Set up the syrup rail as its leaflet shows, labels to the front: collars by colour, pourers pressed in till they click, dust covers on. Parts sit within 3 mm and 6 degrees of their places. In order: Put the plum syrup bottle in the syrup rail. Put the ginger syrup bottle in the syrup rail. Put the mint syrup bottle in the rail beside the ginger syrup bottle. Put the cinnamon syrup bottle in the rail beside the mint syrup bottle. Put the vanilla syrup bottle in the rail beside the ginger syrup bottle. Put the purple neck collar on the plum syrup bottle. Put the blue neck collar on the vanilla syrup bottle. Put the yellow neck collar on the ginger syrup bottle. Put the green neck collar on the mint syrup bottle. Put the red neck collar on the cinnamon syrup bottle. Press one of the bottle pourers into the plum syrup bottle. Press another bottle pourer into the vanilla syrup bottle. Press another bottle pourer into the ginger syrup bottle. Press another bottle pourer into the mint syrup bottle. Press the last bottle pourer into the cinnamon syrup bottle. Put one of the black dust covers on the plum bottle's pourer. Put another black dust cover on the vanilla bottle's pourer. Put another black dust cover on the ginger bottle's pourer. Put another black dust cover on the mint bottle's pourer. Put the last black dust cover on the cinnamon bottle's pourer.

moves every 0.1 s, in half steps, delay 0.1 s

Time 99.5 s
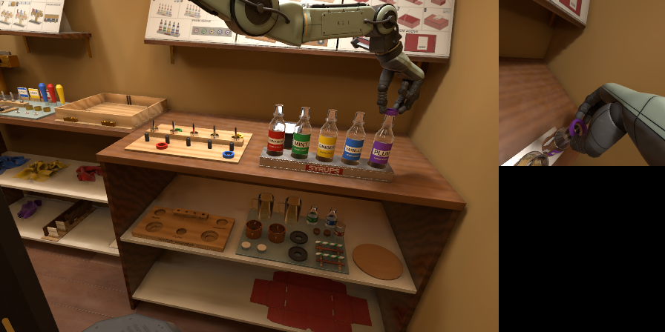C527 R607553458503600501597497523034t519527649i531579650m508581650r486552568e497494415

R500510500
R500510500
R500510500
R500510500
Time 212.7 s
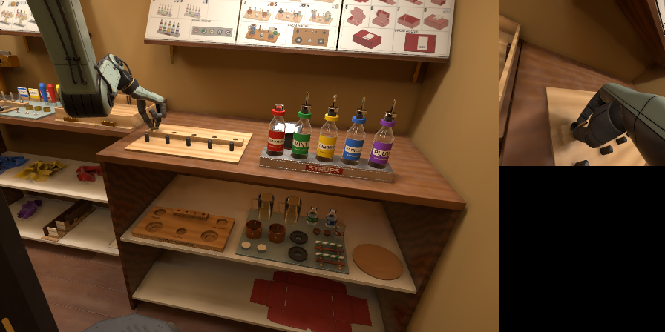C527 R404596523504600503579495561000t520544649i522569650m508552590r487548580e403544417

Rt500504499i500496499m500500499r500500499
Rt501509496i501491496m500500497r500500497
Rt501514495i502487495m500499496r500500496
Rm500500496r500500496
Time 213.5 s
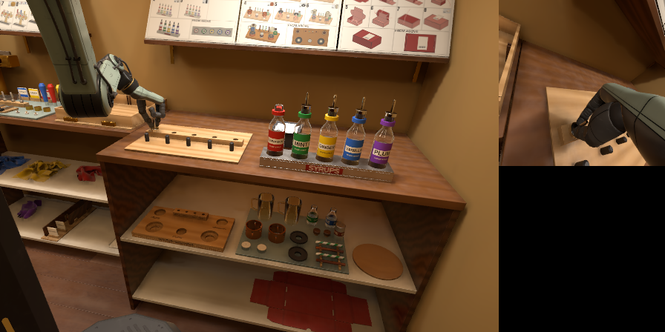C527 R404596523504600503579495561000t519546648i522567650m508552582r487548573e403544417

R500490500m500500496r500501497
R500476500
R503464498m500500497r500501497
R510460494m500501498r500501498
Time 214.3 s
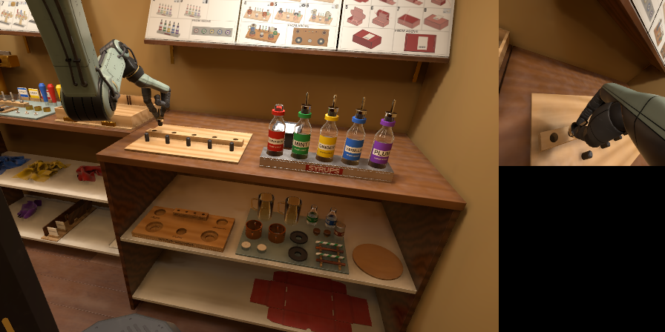C527 R416582519504600503579495561000t519546648i522567650m508553576r487551568e407546412

R587462463
R586464466
R586466466499498498500
R587466463
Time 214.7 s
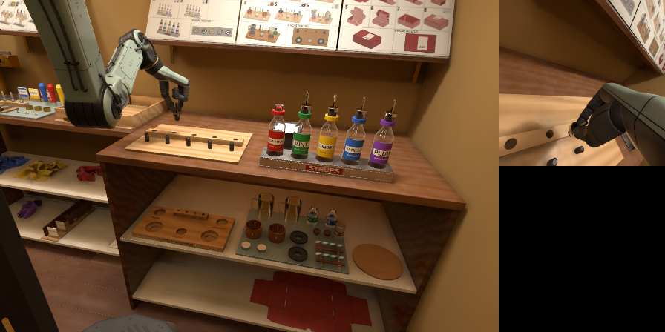C527 R436574510504600503578495562000t519545648i522567650m508553576r487552568e412548406

R590464464
R588466465
R588466465
R588464465
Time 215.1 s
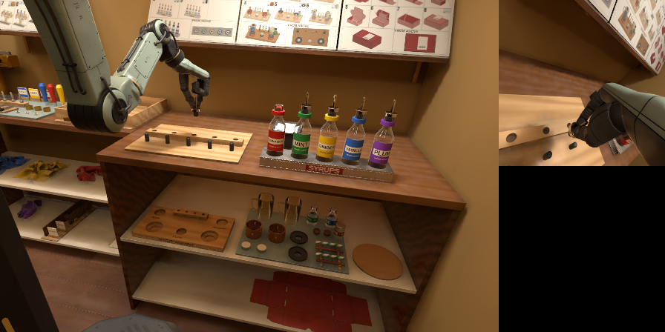C527 R456566502504600503578495562000t519545648i522567650m508553576r487552568e416548403

R588464465
R588464465500498500500
R587466463
R587466463
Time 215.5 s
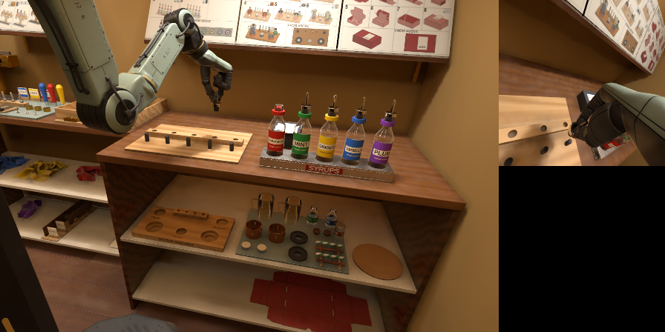C527 R473559495503600503578495563000t519545648i522567650m508553576r487552568e420548403

R588464465
R588464465
R588466465499500498500
R588466465
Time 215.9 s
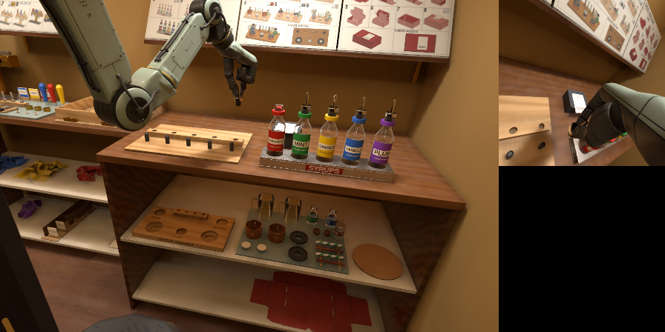C527 R495550486503600503577495563000t519545648i522567650m508553576r487552568e431546407

R590468464
R589470462
R584476465
R579484468
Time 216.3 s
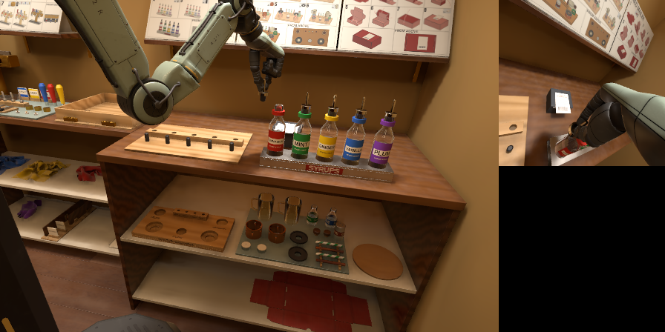C527 R515544478503600503577495563000t519545648i522567650m508553576r487552568e442542409

R558496476501498497500
R531506486
R512508493t503513496m500501500r500500499
R502504499
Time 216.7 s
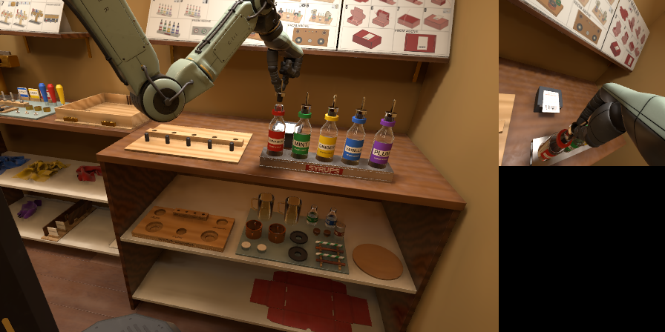C527 R524544474504600503577495564000t519545648i522567650m508554576r487552568e447541408

hold
hold
hold
hold
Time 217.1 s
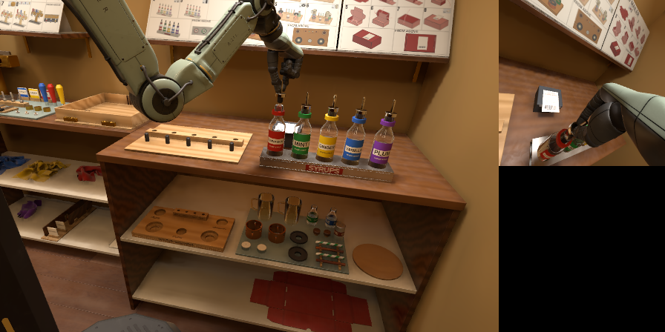C527 R524545474504600503577494564000t520545648i522567650m508554576r487552567e446541408

R498504501
R497508499
R499510498
R500510500
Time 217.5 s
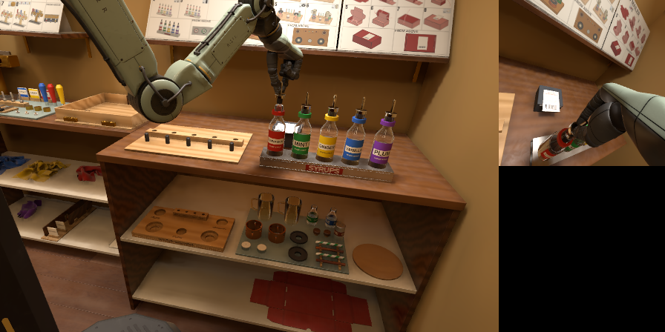C527 R523546474505600503577494564000t520545648i522567650m508554576r487552567e446541408

R500510500
R500510500
R500510500
R500510500
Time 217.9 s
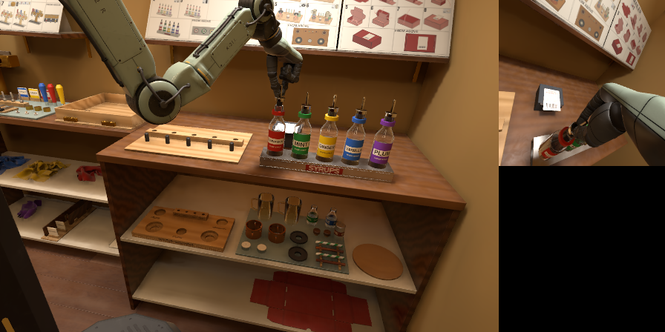C527 R524548474505600503577494564000t520545648i522567650m508554576r487552567e445542407

R500510500
R500510500
R500510500
R500510500
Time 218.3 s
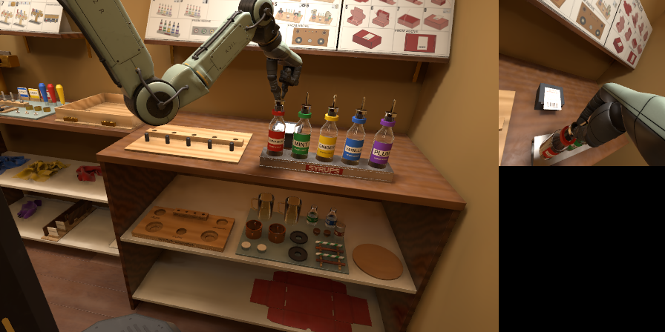C527 R524550474504600503577494564000t520545648i522567650m508554576r487552567e444542407

R500510500
R500510500
R500510500
R500514500
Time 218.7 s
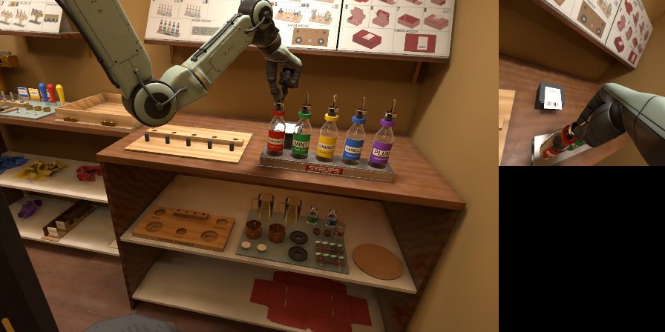C527 R523552474505600504577494564000t520545648i522567650m508554576r487552567e443543406

R500518500
R500520500
hold
R501520502
hold
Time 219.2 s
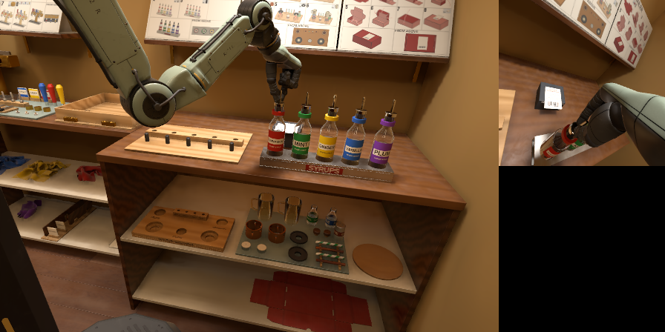C527 R523552474505600504577494564000t520546648i522567650m508554576r487552567e443543406

Rt501513496
R501518502t501508497i502492497
R501512502t500502499i500498499
R501506502t500499500i499500500
R503500501i499500500
R502498499t500499500i500501500
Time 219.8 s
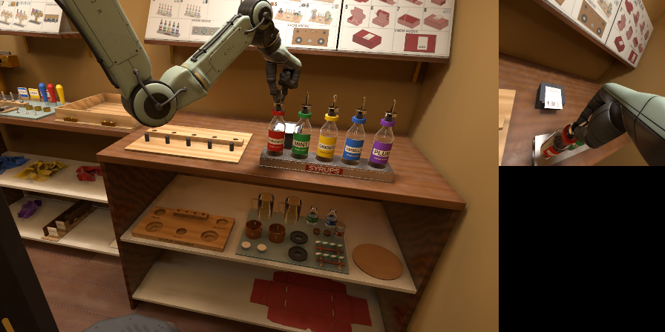C527 R523552474504600503577494564000t519544648i522569650m508554576r487552567e443543406

R500498500t501499500
Rt501497500i500504500
Rt500492500i499507500m500498504r500498505
Rt500493500m500499504r500498506
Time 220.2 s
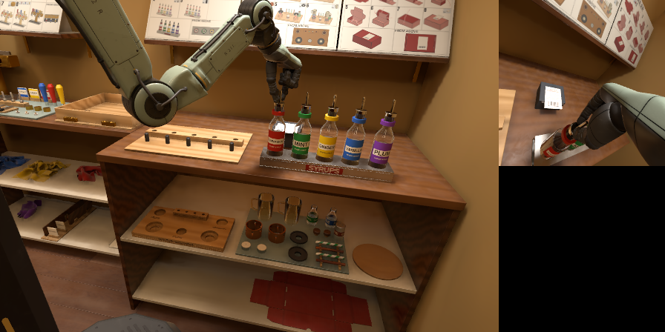C527 R523552474505600503577494564004t520540648i521572650m508554577r487551568e443543406

Rt500496500m500499509r500499508
R500494500t500499500m500500505r500499507
R500482500t500497500i500503500r500499506
R500470500m500500503
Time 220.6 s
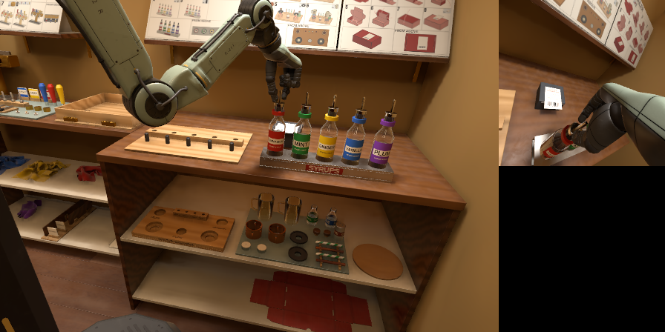C527 R523550474505600504577494564010t520536648i521577650m508553584r487549578e444542406

R498460501
R489464504r500500501
R465488516m499500503
R442516527
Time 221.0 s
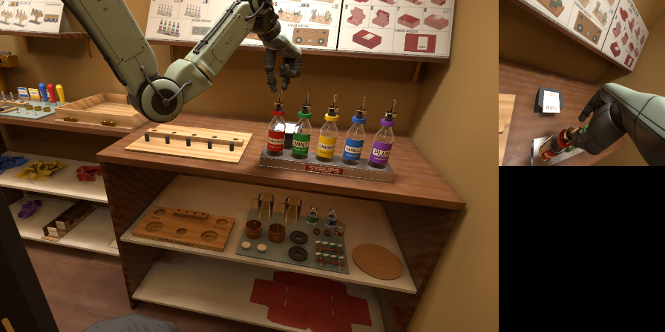C527 R522544475505600504577494564013t519533648i521579650m508553587r487549579e446541408

R426536536
R418548539498498501500i499500500m500500501
R418556539
R423562536
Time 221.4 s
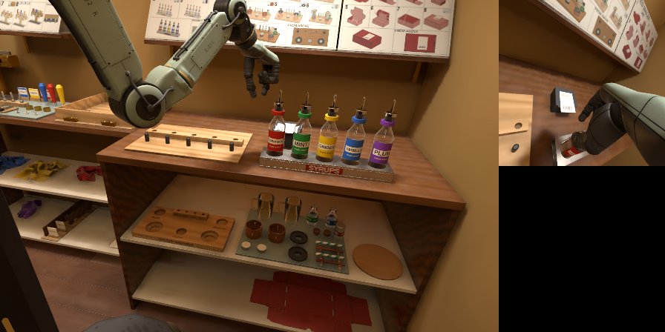C527 R503554484504600503576495564014t519533648i520579650m508552589r487549580e433545406

R430570532
R440578528
R451588524503498501500
R463594517
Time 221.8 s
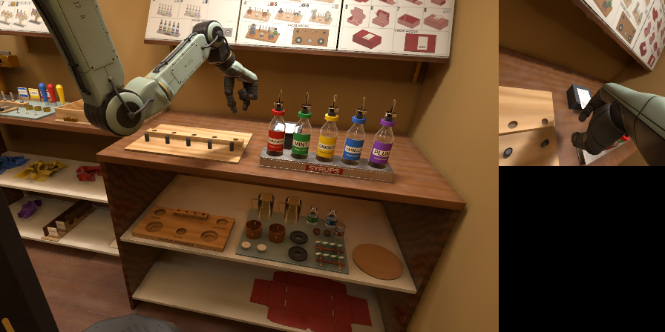C527 R489571491504600503576495565014t519533648i520579650m508552589r487549580e423548400

R476596510
R485592506
R493576504
R498560501
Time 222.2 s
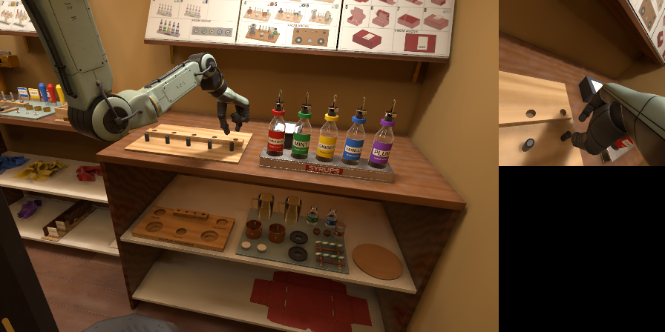C527 R485591492504600503576495565014t519533648i520579650m508552589r487549580e419549395

R500548500
R502542499
R502534499
R500524500
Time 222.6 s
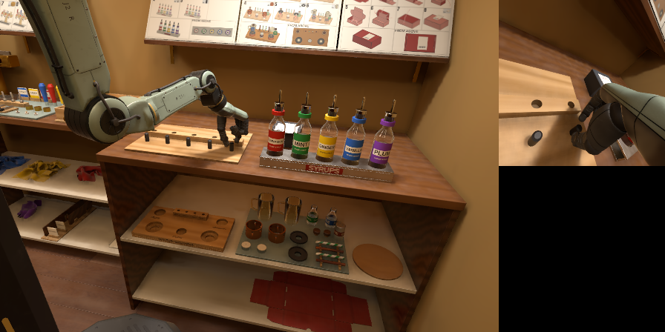C527 R485601493504600504576495565014t519533648i520579650m508552589r487549580e419550394

R500512500
hold
R499500498
hold
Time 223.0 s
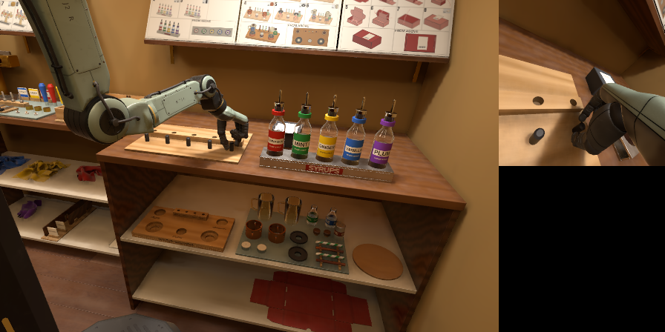C527 R485602492504600504576495565014t519533648i520579650m508552589r487549580e419550394

Rt500502500i500498500
Rt500504500i501495500
hold
Rt500504500i501495500
Rt500503500i500495500
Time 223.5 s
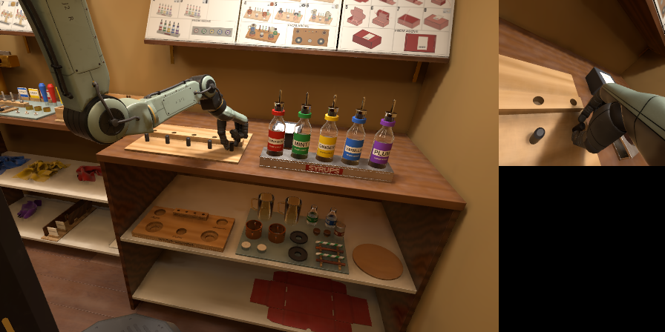C527 R485602492504600504576495565008t520537648i521575650m508552589r487549580e419550394

Rt500503500i500495500
Rt500503500i500495500
Rt499500500i500499500
Rt500504499i501495498m500500499r500500499
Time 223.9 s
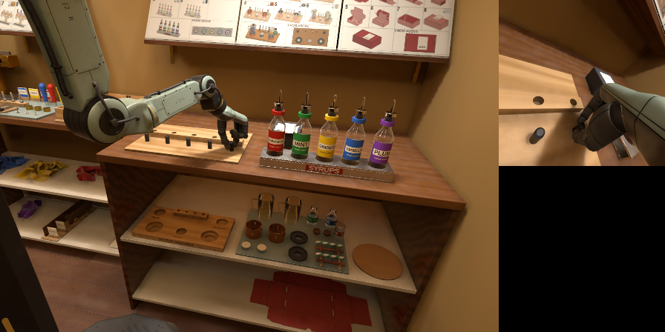C527 R485602492504600504576495565004t520539649i521571651m508552589r487549580e419550394

Rt501508498i502492497m500500496r500500496
Rt501509497i501492497
Rt501510498i501492498m500500496r500500496
Rm500500496r500500497
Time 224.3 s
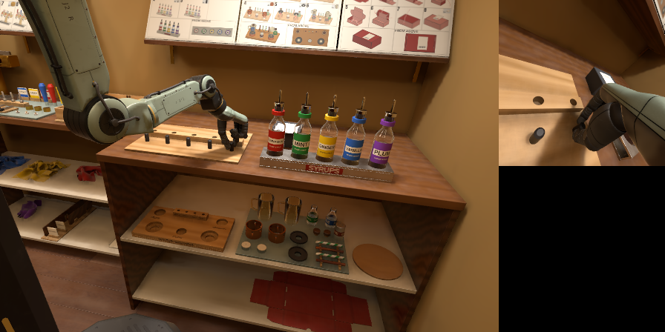C527 R485602492504600504576495565002t519540648i522569650m508553586r487549576e419550394

Rt501509498m500500496r500500497
Ri501491497m500500496r500500497
R500496500m500500496r500501497
R500484500
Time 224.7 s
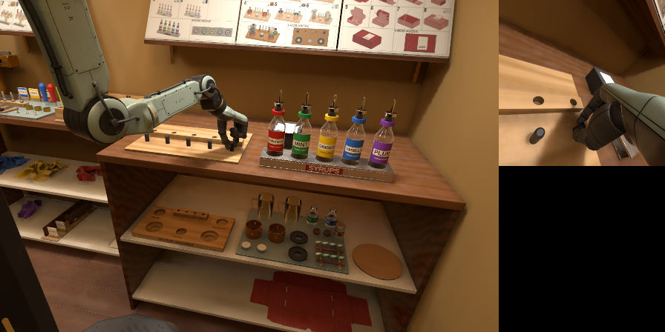C527 R485602492504600504576495565002t519540649i521570650m508553581r487549572e419550394

R500468500t501508497i501492497m500500497r500501497
R501454502t501505498i501495498m500501497
R500442500t501504499i500497499m500501499r500501499
R500424500t501505499i500496499m500500501r500501501
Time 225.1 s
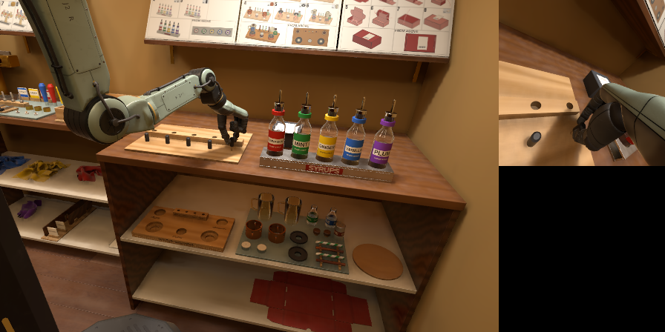C527 R485594492504600504576494565003t519540648i522570650m508554577r487550569e419549394

R503410501t501506499i501495499
R506400499t501507498i501493498r499500500
R512396497498502501500t501507498i501491498m500501499r500500499
R525398495t501508498i501491497m500501498r500501498
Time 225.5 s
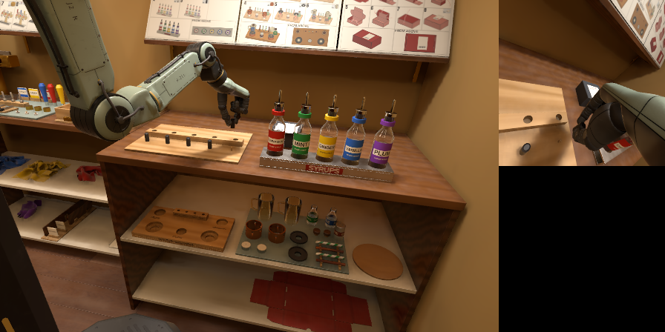C527 R486573492504600504576494565002t520540648i521570650m508553578r486551570e422548399

R538404489498502501500t501509498i501490497
R552410486498504501500
R564418483498506501500t501510497
R578432480498506501500
